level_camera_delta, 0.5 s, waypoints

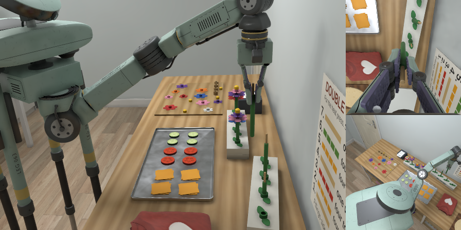R 189 338 868, 0 100 0, 99 0 -12, 9. Base. Camera 1479, -3 40 92, 100 7 0

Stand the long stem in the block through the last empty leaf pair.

R500499501500500500497 B501491481
